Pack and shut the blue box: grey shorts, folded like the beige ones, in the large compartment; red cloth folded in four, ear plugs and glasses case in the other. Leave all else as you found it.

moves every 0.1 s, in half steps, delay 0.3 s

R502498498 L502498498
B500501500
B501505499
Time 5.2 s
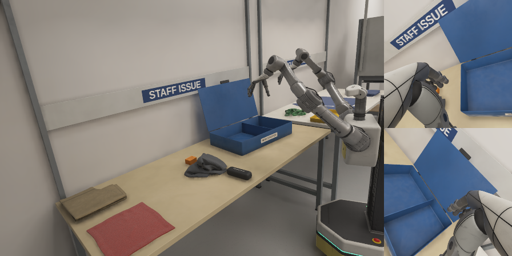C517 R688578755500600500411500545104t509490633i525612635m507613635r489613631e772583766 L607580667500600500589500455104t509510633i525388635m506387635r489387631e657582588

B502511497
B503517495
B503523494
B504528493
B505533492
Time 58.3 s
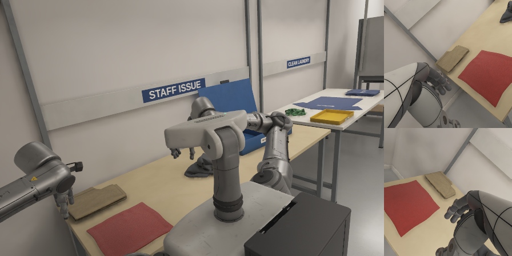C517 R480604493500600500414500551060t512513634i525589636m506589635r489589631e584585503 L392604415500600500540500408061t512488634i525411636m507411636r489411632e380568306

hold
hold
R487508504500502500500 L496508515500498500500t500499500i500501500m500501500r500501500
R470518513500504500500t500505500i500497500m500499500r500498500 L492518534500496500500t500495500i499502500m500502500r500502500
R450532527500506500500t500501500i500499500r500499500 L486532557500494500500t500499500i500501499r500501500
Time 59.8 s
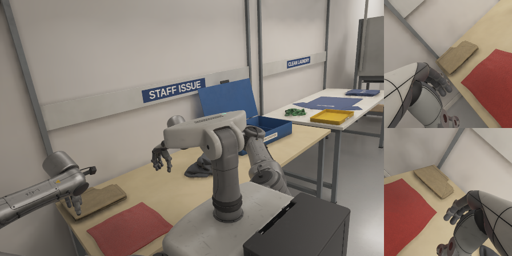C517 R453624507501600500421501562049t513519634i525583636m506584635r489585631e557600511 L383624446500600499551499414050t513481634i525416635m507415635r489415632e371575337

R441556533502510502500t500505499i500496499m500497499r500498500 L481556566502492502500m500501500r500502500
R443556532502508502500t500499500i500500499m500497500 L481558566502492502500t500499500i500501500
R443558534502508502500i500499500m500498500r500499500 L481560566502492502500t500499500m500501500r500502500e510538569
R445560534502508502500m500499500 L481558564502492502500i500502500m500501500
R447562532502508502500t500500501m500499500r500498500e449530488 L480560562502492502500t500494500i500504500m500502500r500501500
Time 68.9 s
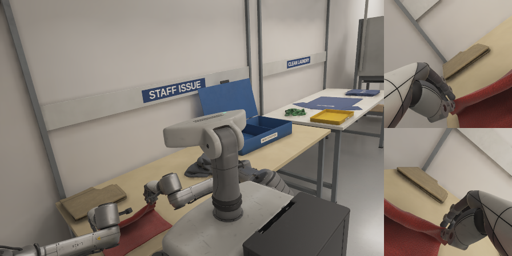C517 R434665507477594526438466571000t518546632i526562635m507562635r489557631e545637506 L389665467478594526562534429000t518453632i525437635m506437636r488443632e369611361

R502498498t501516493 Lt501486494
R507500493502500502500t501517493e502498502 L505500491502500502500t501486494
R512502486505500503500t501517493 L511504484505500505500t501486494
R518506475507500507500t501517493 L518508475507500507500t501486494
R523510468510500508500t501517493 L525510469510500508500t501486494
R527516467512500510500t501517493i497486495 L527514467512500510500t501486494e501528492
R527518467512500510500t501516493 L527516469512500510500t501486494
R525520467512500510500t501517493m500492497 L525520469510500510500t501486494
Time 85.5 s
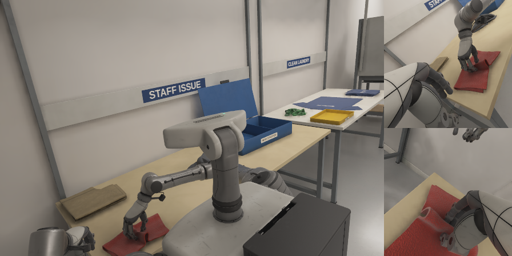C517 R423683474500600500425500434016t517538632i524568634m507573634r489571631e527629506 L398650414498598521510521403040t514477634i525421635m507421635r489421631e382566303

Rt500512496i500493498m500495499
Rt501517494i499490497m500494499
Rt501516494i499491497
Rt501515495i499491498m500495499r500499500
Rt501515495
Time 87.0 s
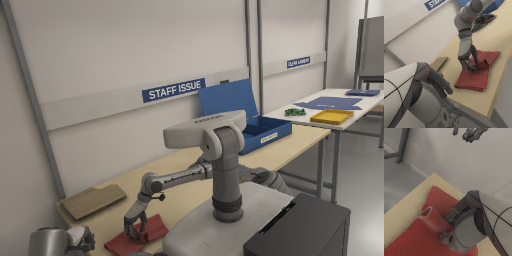C517 R423683474500600500425500434007t517542632i524564634m506566634r489563632e527629506 L398650414498598521510521403040t514477634i525421635m507421635r489421631e382566303

R504504499t502519492
R504496499t502519492i499487496
R504486499t502520492r500498499
R504472499t502520492i498487495
R504460499t502520492i498486495m499493498r500497499
R502454500t502521492r500497500
R502454500t502521492
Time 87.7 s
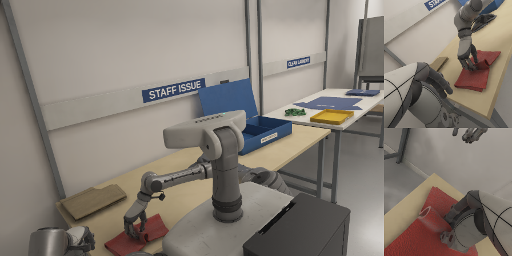C517 R423682474500600500425500434006t517542633i525563635m507565635r489562632e527628506 L398650414498598521510521403040t514477634i525421635m507421635r489421631e382566303

R502456500t502521491m500493497
R502456500t502522491i498485494m500492497r500497499
R502454500t502522491
R502456500t502522491e494470503
R502456500t502522491
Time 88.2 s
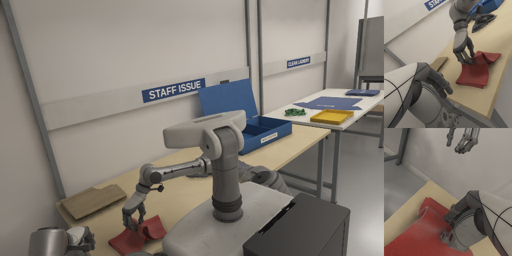C517 R423672474500600500425500434006t517542633i525563635m506564635r489561632e527623507 L398650414498598521510521403040t514477634i525421635m507421635r489421631e382566303

R502454500t502522491
R504456499t502522491
R504456499t502522491
R502456500t502522491
R502456500t502522491
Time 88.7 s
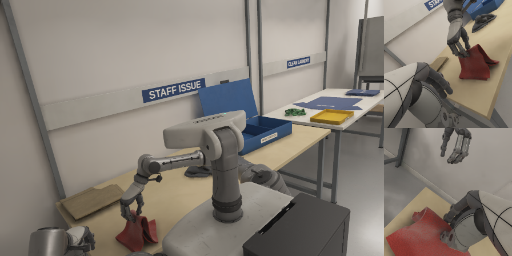C517 R423659474500600500425500434006t517542633i526563635m506564635r489560632e526615508 L398650414498598521510521403040t514477634i525421635m507421635r489421631e382566303

R502464500t502522491
R502474500t502522491
R502486500t502522491
Rt502522491
Rt502522491
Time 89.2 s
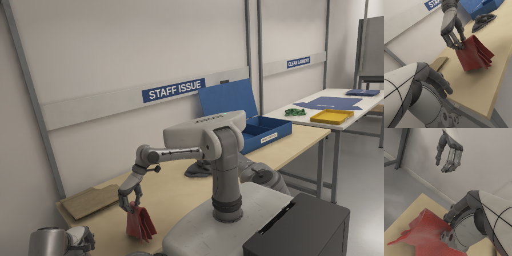C517 R423649474500600500425500434006t517542633i526563635m506564635r489560632e526610508 L398650414498598521510521403040t514477634i525421635m507421635r489421631e382566303

Rt502522491
Rt502522491
Rt502522491
Rt502522491
Rt502522491
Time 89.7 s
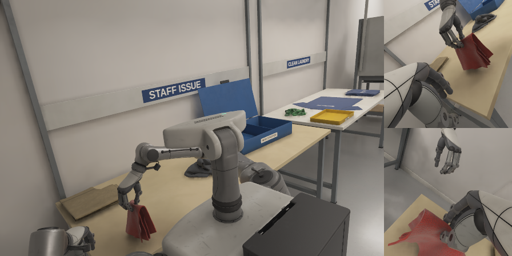C517 R423647474500600500425500434006t517542633i526563635m506564635r489560632e526609508 L398650414498598521510521403040t514477634i525421635m507421635r489421631e382566303

Rt502522491
Rt502522491
Rt502522491
Rt502522491
Rt502522491
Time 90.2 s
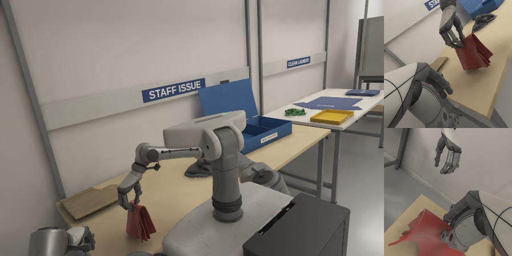C517 R423647474500600500425500434006t517542633i526563635m506564635r489560632e526609508 L398650414498598521510521403040t514477634i525421635m507421635r489421631e382566303

Rt502522491
Rt502522491
Rt502522491
Rt502522491
Rt502522491
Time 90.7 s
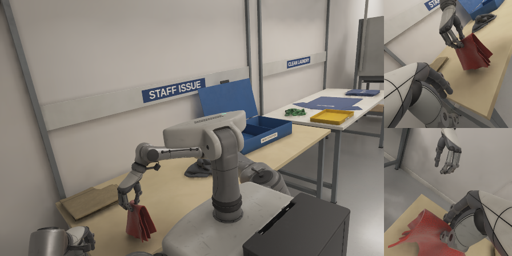C517 R423647474500600500425500434006t517542633i526563635m506564635r489560632e526609508 L398650414498598521510521403040t514477634i525421635m507421635r489421631e382566303

Rt502522491
Rt502522491
Rt502522491
R501488504t502522491 L501490504
R495474509t502522491 L495480509498498500500
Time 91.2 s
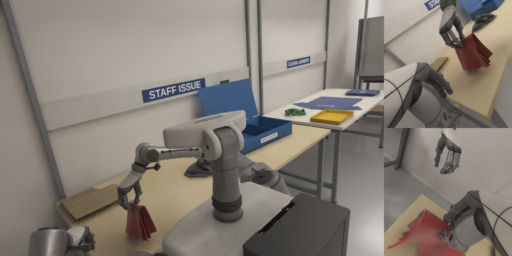C517 R423647474500600500425500434006t517542633i526563635m506564635r489560632e526609508 L398650414498598521510521403040t514477634i525421635m507421635r489421631e382566303

R491458518t502522491 L489468516496496501500
R484444527500502500500t502522491 L482456523494494501500
R479438532t502522491 L478450528494494499500
R477440534500502500500t502522491 L478450528494494499500
R476444537502504502500t502522491 L480450526494494501500
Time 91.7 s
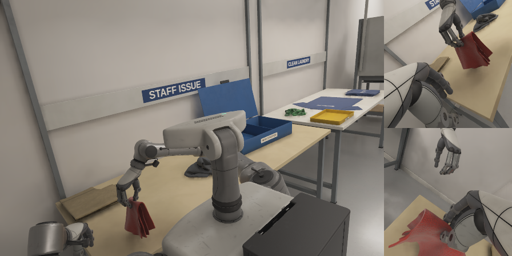C517 R422644475500600500425500434006t517542633i526563635m506564635r489560632e524607508 L397647416498598520511520403040t514477634i525421635m507421635r489421631e383563304

R476452537t502522491 L482452525492494501500
R474460537500502500500t502522491e467472485 L482454525492494501500
R470466540500502500500t502522491 L482456525494494501500e518460533
R469472542t502522491 L482458523494496501500e518466531
R467476542502504500500t502522491 L479460520494496499500e517470530
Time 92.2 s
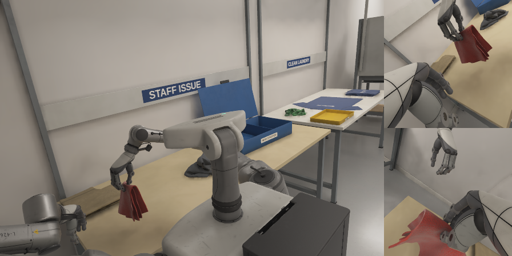C517 R415628485500600500423500436006t517542633i526563635m506564635r489560632e517599506 L391634423498599513517513402040t514477634i525421635m507421635r489421631e387551311

R465476545t502522491 L479460522494496499500e513472530
R463480547502504502500t502522491 L481462519494496501500e509482529
R460482550t502522491 L481462519494496501500e502490524
R458482550502504502500t502522491 L481464518496498499500e496498523
R463486545t502522491 L482470515496498499500e493502519
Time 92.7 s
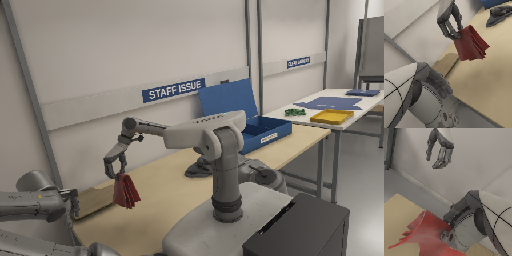C517 R406621497501600500422500438006t517542633i526563635m506564635r489560632e506593500 L385624429499600507521507402040t514477634i525421635m507421635r489421631e392542318

R468480540505502503500t502522491e412476426 L488478510496498501500e493506517
R478488528504502501500t502522491e406484413 L491482508496498501500e493506515
R495504509502502498500t502522491e434494434 L493482507e492506514
Rt502522491 L497486505e494504513
R508502499502500500500t502522491 Le496502511
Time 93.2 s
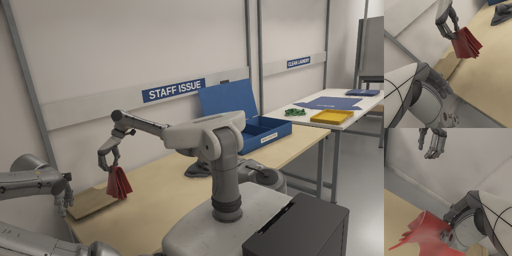C517 R396617508500600500420500440006t517542633i526563635m506564635r489560632e488587486 L380616433500600503523503403040t514477634i525421635m507421635r489421631e392541322

Rt502522491e494498491 L504496501
Rt502522491
Rt502522491
Rt502522491
Rt502522491
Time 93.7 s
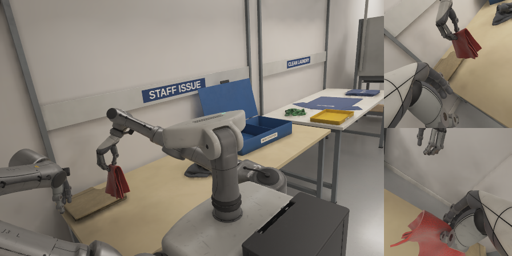C517 R393617511500600500420500440006t517542633i526563635m506564635r489560632e479585478 L378614435500600502524502403040t514477634i525421635m507421635r489421631e391542323

R509498494t502522491
Rt502522491 L506496499
Rt502522491
Rt502522491 L506498501
Rt502522491
